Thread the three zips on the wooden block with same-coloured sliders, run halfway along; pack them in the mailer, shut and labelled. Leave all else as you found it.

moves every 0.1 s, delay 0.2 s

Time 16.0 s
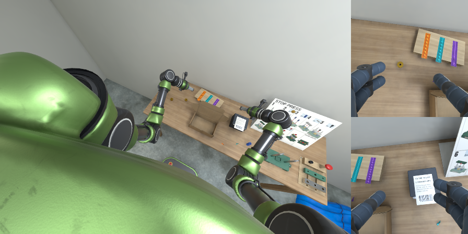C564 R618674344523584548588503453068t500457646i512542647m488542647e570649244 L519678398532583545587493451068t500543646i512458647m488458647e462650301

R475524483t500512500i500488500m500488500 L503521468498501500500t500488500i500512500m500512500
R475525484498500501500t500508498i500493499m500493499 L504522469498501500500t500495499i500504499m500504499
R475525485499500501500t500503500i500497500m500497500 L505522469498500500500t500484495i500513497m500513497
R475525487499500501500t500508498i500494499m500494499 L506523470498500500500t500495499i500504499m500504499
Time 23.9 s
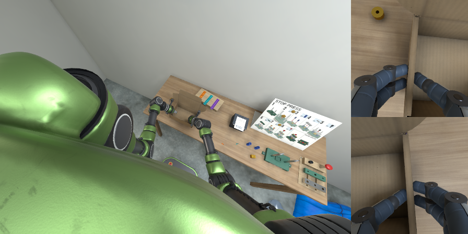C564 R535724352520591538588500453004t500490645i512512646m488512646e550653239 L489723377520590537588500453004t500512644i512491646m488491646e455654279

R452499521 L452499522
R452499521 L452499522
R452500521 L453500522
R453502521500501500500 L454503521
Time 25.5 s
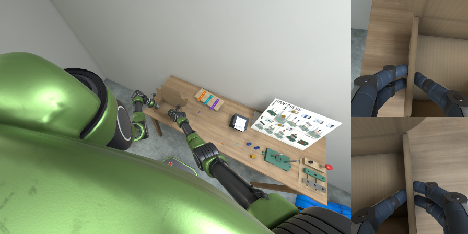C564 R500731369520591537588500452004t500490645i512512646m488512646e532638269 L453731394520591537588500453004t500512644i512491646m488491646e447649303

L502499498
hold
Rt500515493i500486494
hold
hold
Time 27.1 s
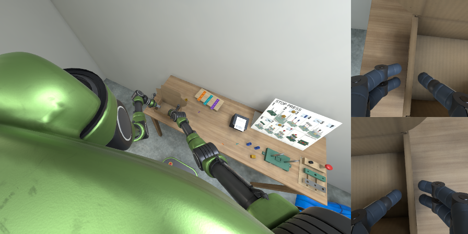C564 R500731369520591537588500452027t500478645i512522647m488522646e532638269 L454730394521591537588500453026t500522645i512478646m488478647e447649303

hold
R500495498 L500495498
R499487497 L499487496
R498480495 L498480495
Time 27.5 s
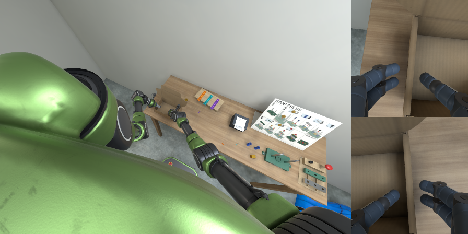C564 R500731369520591537588500452030t500476645i512523647m488523647e532638269 L454730394520591537588500453030t500524645i512477647m488477647e447649303

R498476494 L498476494
R498476493 L498476494
R498475494 L498476494
R499480495 L498480495
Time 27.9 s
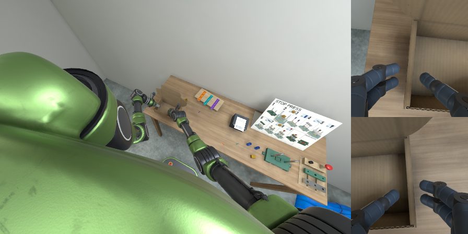C564 R499726368520591537588500452030t500476645i512523647m488523647e534641264 L453725393520591537588500453030t500524645i512477647m488477647e448650300

R500487497
R500494498 L500494498
hold
hold
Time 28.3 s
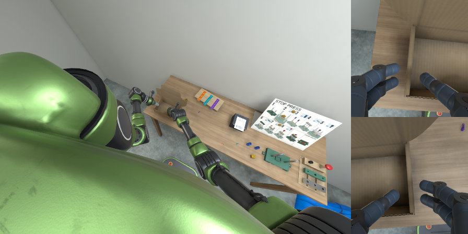C564 R499719367520591537588500452030t500476645i512523647m488523647e535644261 L453719392520591537588500453030t500524645i512477647m488477647e448651297

hold
hold
hold
R501499498
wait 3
Rt500497501i500502501m500502501
Rt500485505i500514504m500515504
Rt500469505i500531504m500528504
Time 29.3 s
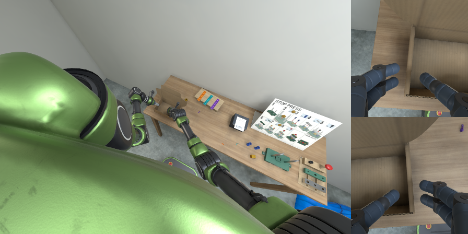C564 R499718366520591537588500452030t500476645i512523647m488523647e535644260 L453719391520591537588500453030t500524645i512477647m488477647e448651297

Rt500459501i500544500m500543500
Rt500463496i500535497m500539496
Rt500475495i500525495
hold
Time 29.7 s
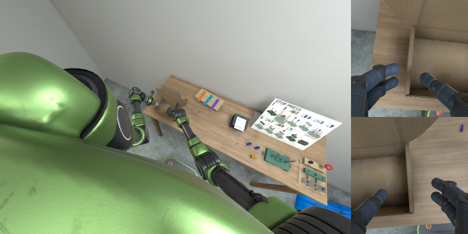C564 R499718366520591537588500452081t500450650i512549651m488548651e535644260 L453719391520591537588500453030t500524645i512477647m488477647e448651297

hold
hold
Rm500501500 Lt500503501i500497501m500498501
Lt500515504i500485503m500486503
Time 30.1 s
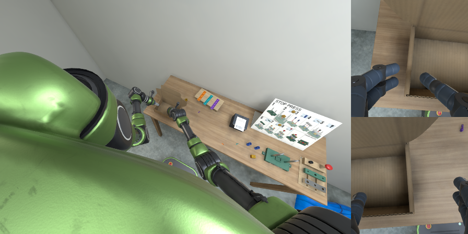C564 R499718366520591537588500452126t500425645i512574647m488573646e535644260 L453719391520591537588500453030t500524645i512477647m488477647e448651297

Lt500531505i500472504m500468504
Lt500542501i500457501m500456500
Lt500538496i500461497
Lm500476495
hold
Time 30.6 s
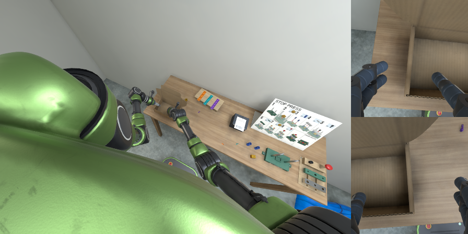C564 R499718366520591537588500452126t500425645i512574646m488574646e535644260 L453719391520591537588500453082t500551651i512452651m488450651e448651297

hold
hold
R505498496499499500500t500508500i500491500m500491500 Lt500501500
R509497493498498501500t500512500i500488500m500487500
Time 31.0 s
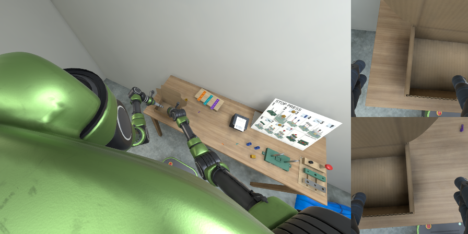C564 R499718366520591537588500452126t500425645i512574646m488574646e535644260 L453719391520591537588500453126t500574645i512427647m488427647e448651297

R514496490498497501500t500512500i500488500m500488500
R518496488497496501500t500511500i500489500m500489500
R523498485497495501500t500511500i500489500m500488500
R528501481496495501500t500511500i500489500m500488500
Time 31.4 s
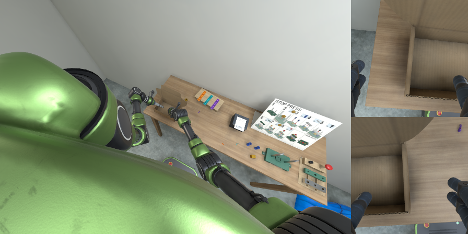C564 R501718365519591536589500454110t500435646i512563647m488563647e537645258 L453719391521591537588500453126t500575645i512426647m488426646e448651297

R531503479496495501500t500511500i500489500m500489500
R533505478496495501500t500511499i500489497m500488496
R533506477496495501500t500511495i500488493m500488492
R534506477496495501500t500511490i500488488m500488487
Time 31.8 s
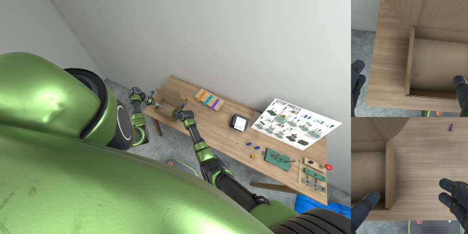C564 R509718359516593533591499459085t500448646i512550647m488550647e542648253 L453719391521591537588500453126t500575645i512426647m488426646e448651297

R534506478496495501500t500513485i500488486m500488487
R534507478496495500500t500511488i500489490m500489491
R534508478496495500500t500511492i500489494m500489495
R534507478496495500500t500510497i500490498m500491498
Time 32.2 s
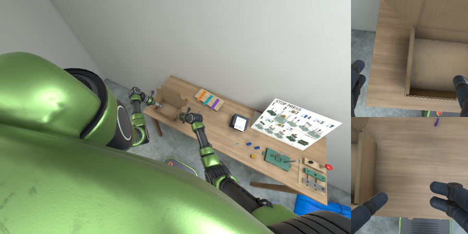C564 R520720352513595530594498465055t500462637i512535636m488534635e546651246 L453719391521591537588500453126t500575645i512426647m488426646e448651297

R534507477496495501500t500510499i500488500m500488500
R534507478496495501500t500502499i500499500m500499500
R534507478496495501500t500505498i500497499m500496499
R534507479496495500500t500505500i500496500m500496500
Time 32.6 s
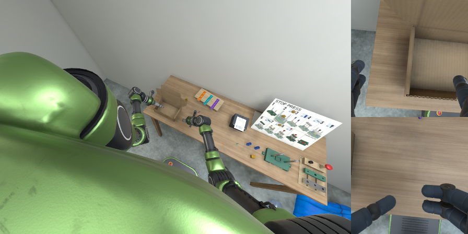C564 R532723345511596526596497471030t500475630i512522630m488522630e550652241 L452719391521591537588500453126t500575645i512426647m488426646e448651297

R535507478496495500500t500504501i500495500
R535507478496494500500t500504501
R535506478496494501500t500502499i500498499m500498499
R535506478496494501500t500507497i500495498m500495498
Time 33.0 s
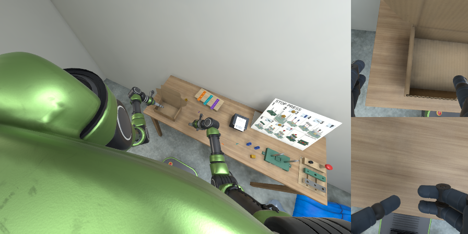C564 R543726338508597522597497477021t500480629i512518631m488517631e552653237 L452719392520591537588500453126t500575645i512426647m488426646e448651297

R534506478496495501500t500502499i500499499m500498499
R534506478496495500500t500504498i500497499m500497499
R535505478495494500500t500498502i500502501m500502501
R535505478495494500500
